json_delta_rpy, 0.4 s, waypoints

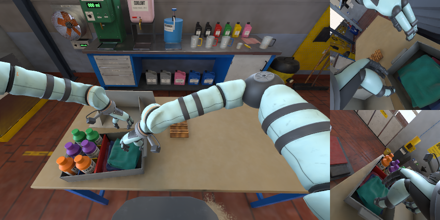R 321 126 1031, 0 1 -100, 0 100 1, 40, tips 12 13 104, 18 65 105, 3 66 105. L 439 201 1014, -2 18 -98, -14 97 18, 34, tips 12 -17 105, 17 -63 105, 3 -63 106. Base. Head 0 45. Camera 87 2 1501, 69 0 -72, 0 -100 0

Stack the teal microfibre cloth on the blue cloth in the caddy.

{"right": {"position": {"x": 4.5, "y": -59.5, "z": 15.9}, "rotation": {"roll": -0.4, "pitch": 0.0, "yaw": -5.3}, "grip": 0.65, "thumb": {"thumb_x": 0.6, "thumb_y": -7.9, "thumb_z": 0.0}, "index": {"index_x": 0.0, "index_y": 8.1, "index_z": 0.0}, "middle": {"middle_x": 0.0, "middle_y": 8.0, "middle_z": 0.0}}, "left": {"position": {"x": 2.7, "y": -26.8, "z": 17.8}, "rotation": {"roll": -3.9, "pitch": -0.7, "yaw": 4.8}, "grip": 0.52, "thumb": {"thumb_x": -0.1, "thumb_y": 5.2, "thumb_z": 0.0}, "index": {"index_x": 0.0, "index_y": -5.3, "index_z": 0.0}, "middle": {"middle_x": 0.0, "middle_y": -5.2, "middle_z": 0.0}}, "base": {"forward": 0.0, "left": -0.1, "turn_left": 0.0}}
